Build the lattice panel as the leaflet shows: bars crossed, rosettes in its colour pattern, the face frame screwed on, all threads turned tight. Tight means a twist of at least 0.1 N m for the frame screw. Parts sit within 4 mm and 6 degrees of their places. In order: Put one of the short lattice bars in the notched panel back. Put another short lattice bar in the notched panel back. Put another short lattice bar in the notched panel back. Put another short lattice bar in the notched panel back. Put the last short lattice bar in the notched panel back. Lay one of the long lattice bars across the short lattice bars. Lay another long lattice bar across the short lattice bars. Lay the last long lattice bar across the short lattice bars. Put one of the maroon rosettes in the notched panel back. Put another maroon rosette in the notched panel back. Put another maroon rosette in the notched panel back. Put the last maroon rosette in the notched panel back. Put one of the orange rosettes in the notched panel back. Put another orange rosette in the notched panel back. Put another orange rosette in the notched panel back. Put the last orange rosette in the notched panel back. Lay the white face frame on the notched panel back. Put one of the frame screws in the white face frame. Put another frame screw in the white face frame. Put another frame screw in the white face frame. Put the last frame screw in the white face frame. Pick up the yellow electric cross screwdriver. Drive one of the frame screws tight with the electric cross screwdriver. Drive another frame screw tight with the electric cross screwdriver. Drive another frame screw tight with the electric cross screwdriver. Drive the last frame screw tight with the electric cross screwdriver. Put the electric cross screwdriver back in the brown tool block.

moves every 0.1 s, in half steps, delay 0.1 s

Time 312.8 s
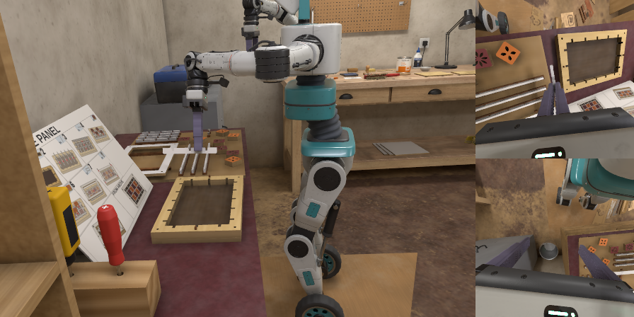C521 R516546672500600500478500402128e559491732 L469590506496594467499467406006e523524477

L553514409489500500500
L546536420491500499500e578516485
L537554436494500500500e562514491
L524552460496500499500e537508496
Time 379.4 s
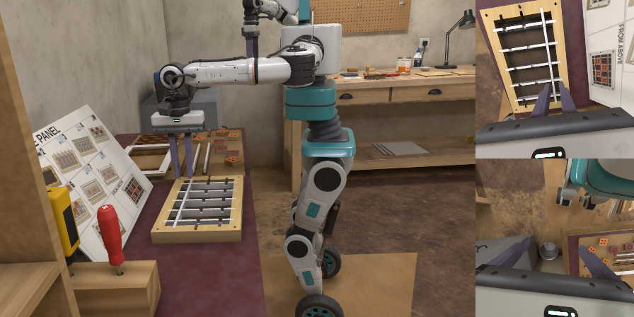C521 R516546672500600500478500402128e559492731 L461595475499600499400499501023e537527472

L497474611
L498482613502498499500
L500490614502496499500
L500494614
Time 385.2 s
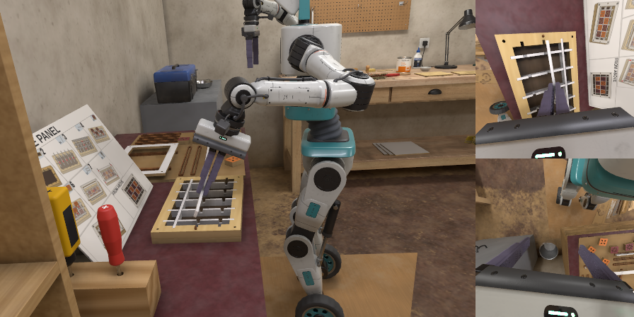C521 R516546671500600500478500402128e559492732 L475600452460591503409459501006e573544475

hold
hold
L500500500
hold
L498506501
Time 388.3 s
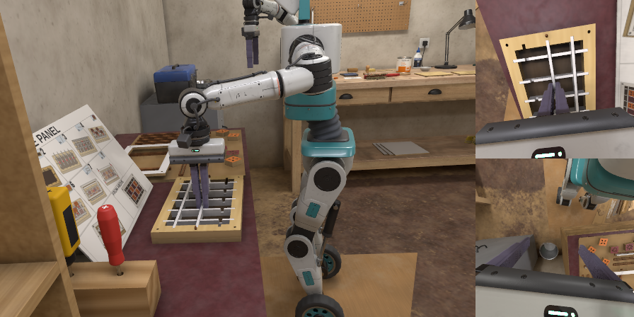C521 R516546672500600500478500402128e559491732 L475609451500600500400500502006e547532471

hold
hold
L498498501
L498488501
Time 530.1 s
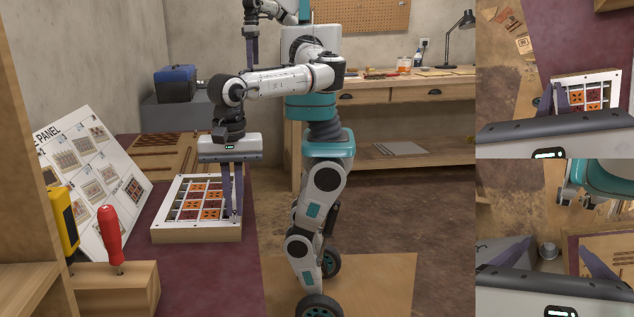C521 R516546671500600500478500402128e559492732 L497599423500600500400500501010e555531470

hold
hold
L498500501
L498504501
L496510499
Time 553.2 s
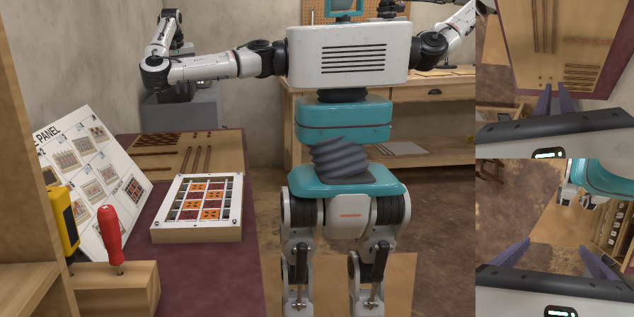C521 R632546586500600500400500502128e699492558 L445558586500597526403506477018e443530507

B460500499
B468500499
B476500500
B485500500
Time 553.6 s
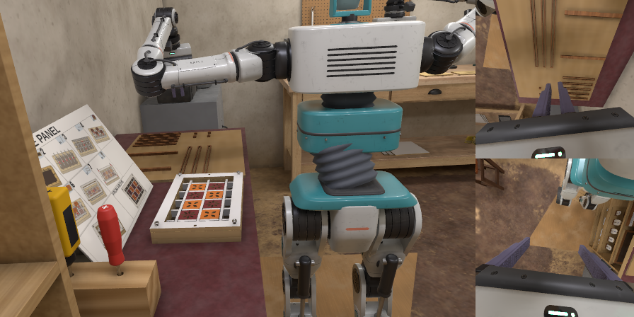C521 R632546569500600500400500502128e699492540 L445558570500597526403506477018e443530489

B494500501
B500500504
B501500510
B500500517
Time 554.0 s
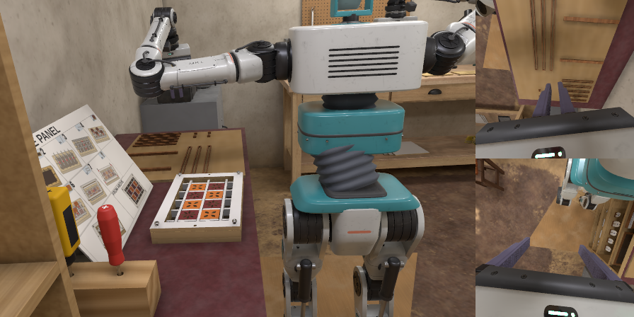C521 R631546568500600500400500501128e699492537 L444558567499597526403506477018e443530485

B499500524
B500500531
R498500501 L497500499 B500500538
B500500544
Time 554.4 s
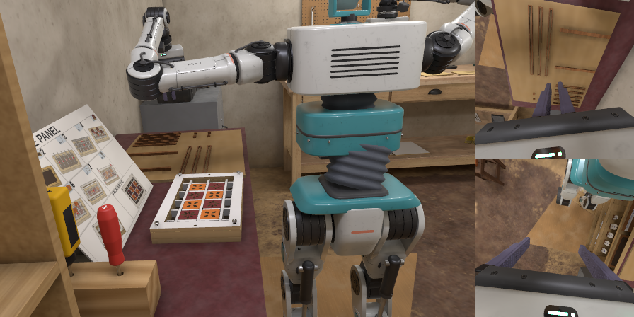C521 R625546572500600500400500493128e695492545 L439558556497597525405506469018e444530475

L499500498 B499500550
L499500498500498500500 B500500556
B500500561
L500500500 B500500566
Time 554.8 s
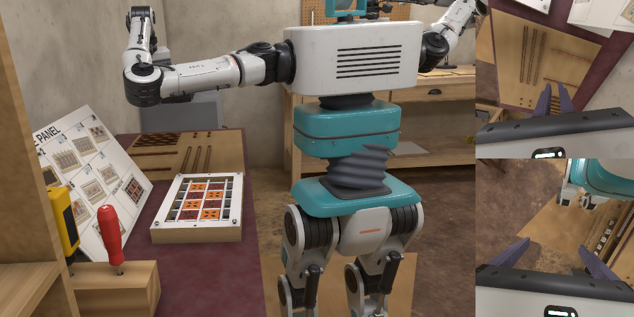C521 R609546579500600500403500475128e682491567 L429558529492597524413506451018e449530449

B500500570
B500500574
B500500577
R498500501 B500500580
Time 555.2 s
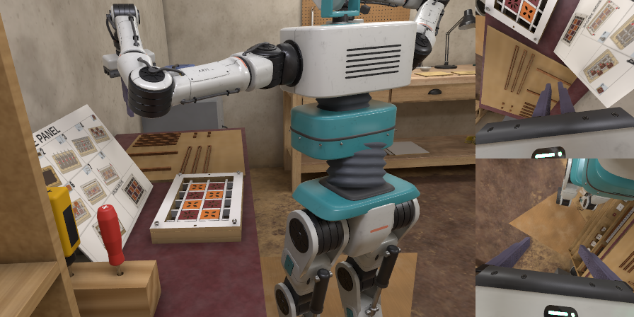C521 R592546583500600500410500457128e668491583 L424558499488597523424506435018e458530429

B500500582
B500500583
B500500583
B500500584
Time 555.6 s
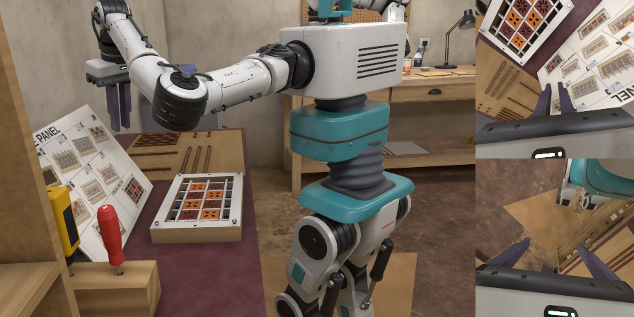C521 R565546583500600500425500434128e635491607 L428558456482597518445506417018e483530395

B500500584
B500500583
B500500581
B500500578
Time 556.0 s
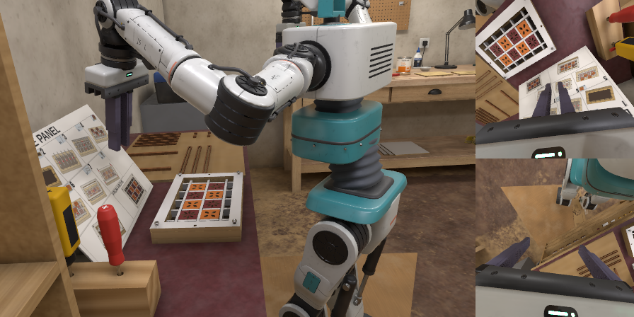C521 R545546578500600500442500419128e612491616 L439558424479597514465506407018e503530379

B500500575
B500500572
B500500569
B500500564
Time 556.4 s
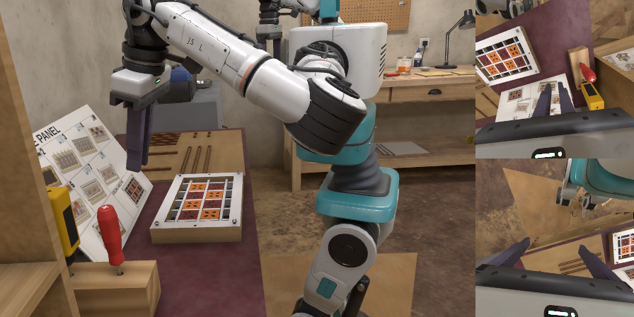C521 R526546569500600500461500408128e583491620 L458558395476597509486506401018e531530364

B500500559
R501500502 B500500553
B500500548
B500500542
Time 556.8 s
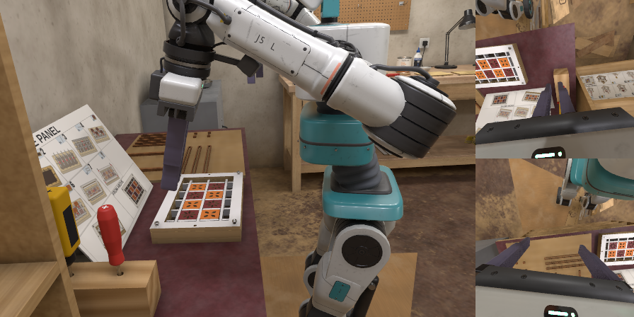C521 R514546559500600500478500402128e559491619 L476558375475597505504506400018e555530358

L498500501 B500500535
B500500528
L499500503 B500500521
R503500501 B500500514
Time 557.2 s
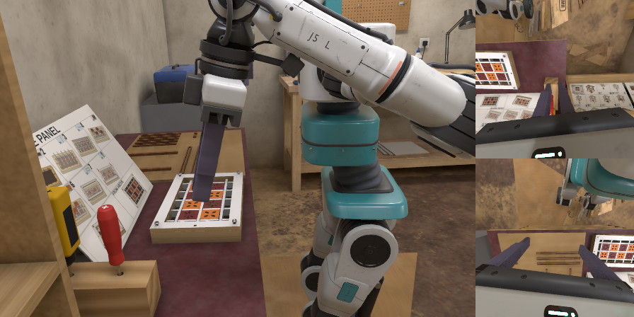C521 R507546552500600500488500401128e545492616 L488558366474597502514506401018e569530356

L499500503500502500500 B500500507
hold
hold
hold
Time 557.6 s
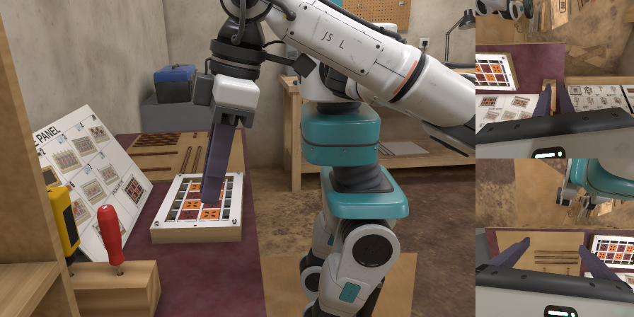C521 R506546551500600500490500401128e542492615 L491558364474597502515506401018e573530356

hold
L496482501501500502540
L490464501501500508540
L471450502498502520540
L451444505499502532540
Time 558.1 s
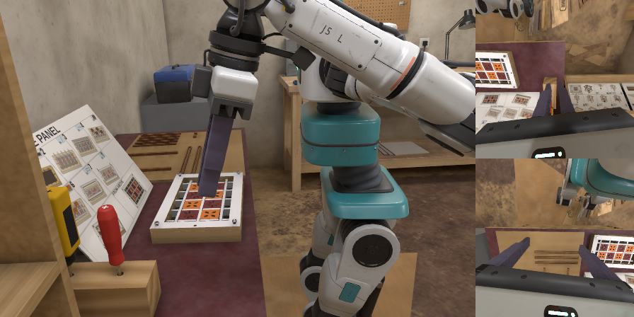C521 R506546551500600500490500401128e542492615 L489554365472596502515506401018e571530356

L427450509501504538540
L408464511501506534524
L396476513498506520500
L393484514497506503500
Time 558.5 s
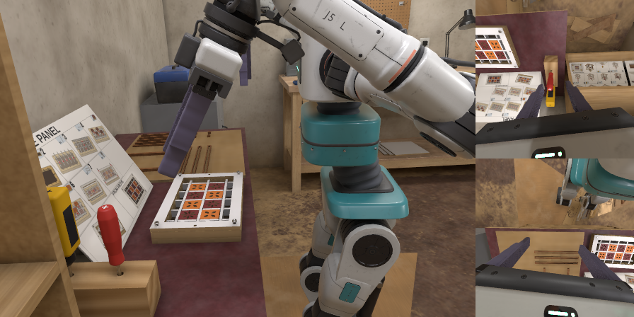C521 R507546551500600500490500401128e542492615 L475544366450586503510509401058e569529355

L393486516495508487500
L402488516491508474500
L412490516491506467500e349452541
L422492515492504465500e359448556
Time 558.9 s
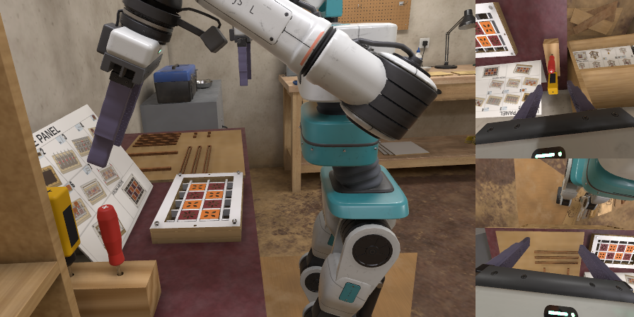C521 R506546550500600500490500401128e542492615 L452541369457590503504505400064e542522357

L434496511492504465500
L444510509494504464500
L451526507496504470500
L459542504500502475500
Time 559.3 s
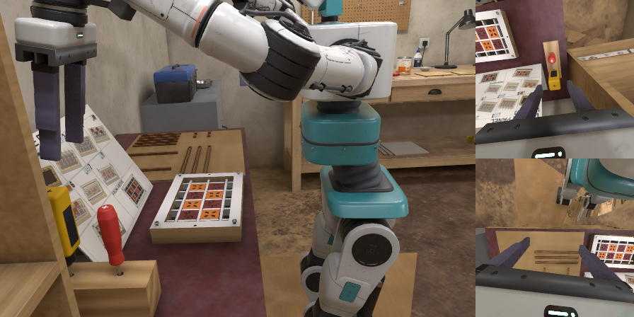C521 R506546551500600500490500401128e542491615 L437540372483599500501500400064e514511371

L466550501498502477500
L477548500497502486500
L489540500498502494500
L499522496499500498500
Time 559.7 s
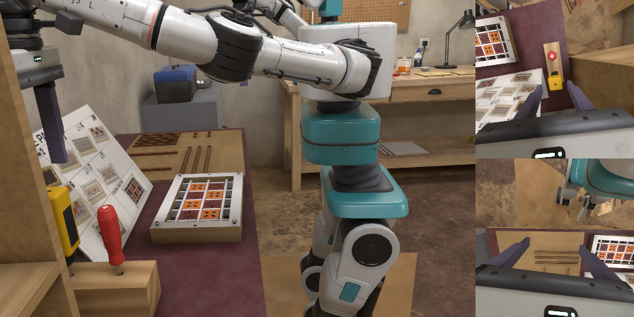C521 R506546551500600500490500401128e542491615 L429551373500600500499500400064e499510386

hold
hold
L498502501
L496518499
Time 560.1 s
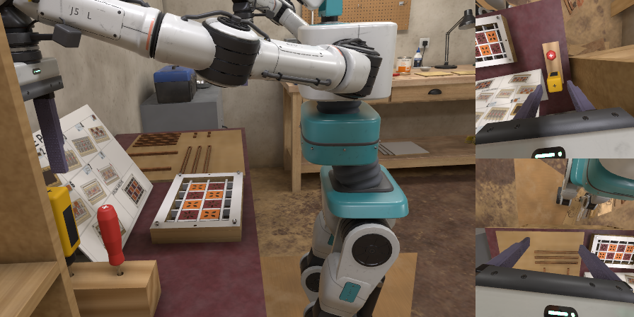C521 R506546551500600500490500401128e542491615 L429553373500600500499500400064e499510386

L494536502500498500500
L496562501
L498584501
L500594500
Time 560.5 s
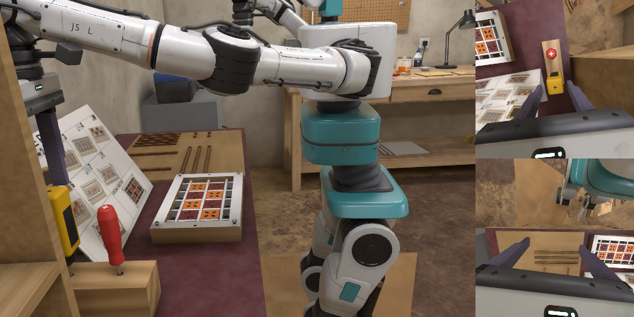C521 R506546551500600500490500401128e542491615 L428563373500600500500500400064e500517383

L500592500
Re502500499 L500574500e513528483
L500550500
L500524500
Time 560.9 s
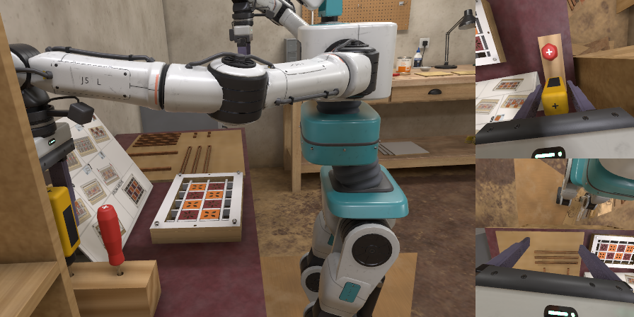C521 R506546551500600500490500401128e542491615 L428580373500600500500500400064e502524380

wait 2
L500500500500500500460
L500500500500500500460
L500500500500500500460
hold
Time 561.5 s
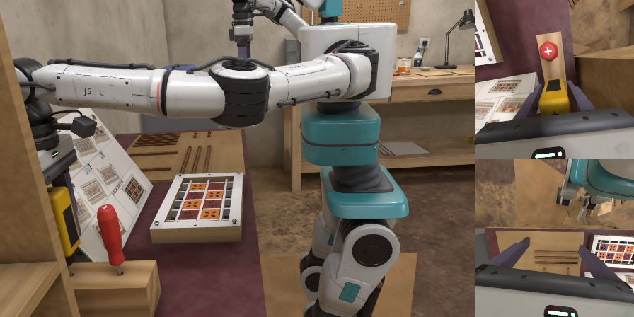C521 R506546551500600500490500401128e542491615 L428583373500600500500500400064e502525379

hold
L502500499500500500460
L501500502500500500490
L501500502500500500490
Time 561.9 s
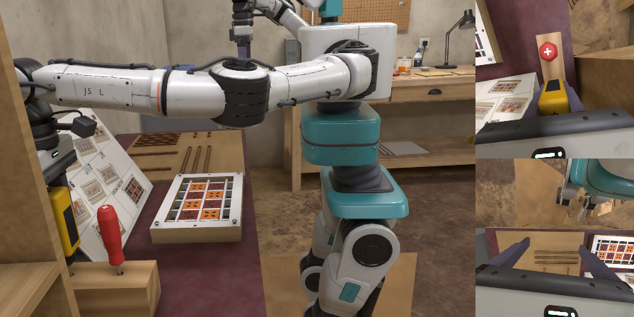C521 R506546550500600500490500401128e542491615 L428583373500600500500500400042e503525379

L501496502502500499490
L501484502
L501464502
L501436502
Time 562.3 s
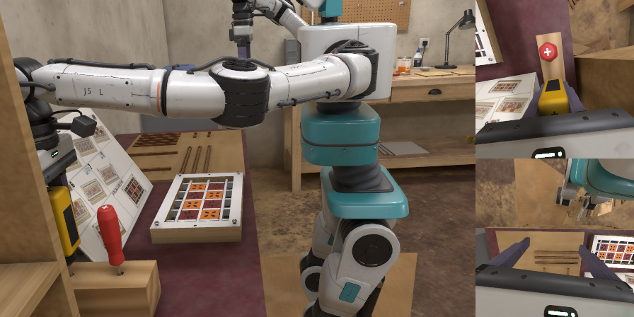C521 R506546550500600500490500401128e542491615 L428582373500600500500500400042e503524379

L501418502
L501426502
L505444507
L518462526499500504500
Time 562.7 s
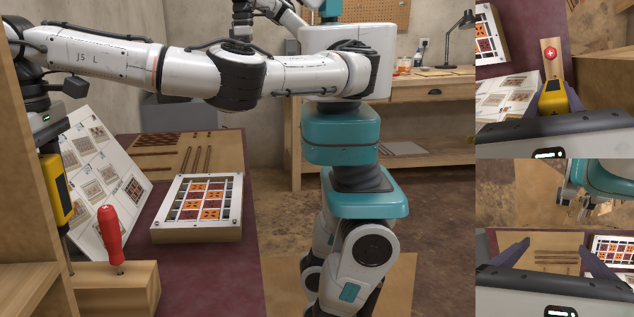C521 R506546551500600500490500401128e542491615 L429568373500600500500500400042e501518382

L534472547499500509500
L547476562503500514500e563512439
L552478571507500519500e570510439
Re498502501 L557480577510500518500
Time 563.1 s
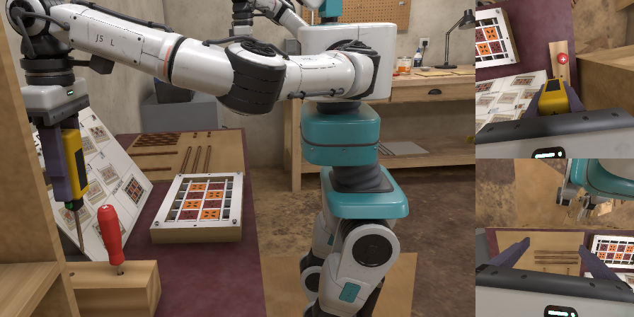C521 R506546550500600500490500401128e542491615 L434561382493600500500500400042e509519373

L565480583513502512500
L570484584513502506500
L574484584512500504500e541498477
L581488580511500500500
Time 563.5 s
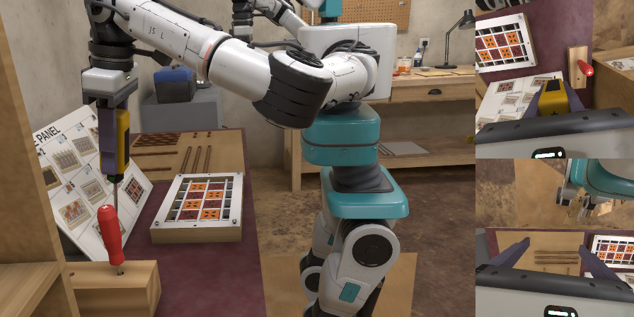C521 R506546551500600500490500401128e542492615 L448557399482598506499506400042e521521365

L585492574510502499500
L591500565511502496500
L598510555509500495500
L604516542502500489500
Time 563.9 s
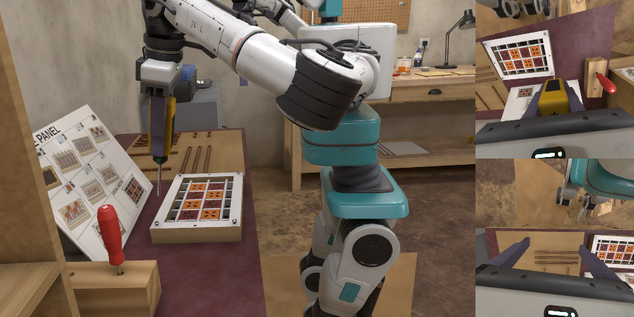C521 R506546551500600500490500401128e542492615 L465556415481597513498513401042e529521361

L610522529491502482500
L602534519483500476500
L589548511479500476500
L563552505483500483500
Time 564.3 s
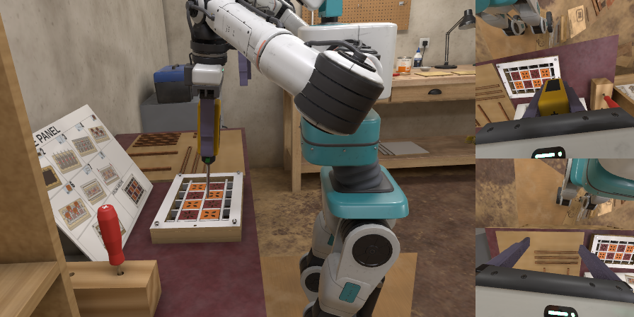C521 R506546551500600500490500401128e542492615 L490562422494600506500506400042e532522360

L533546503493500492500
L511528502499500496500
L504510501
hold
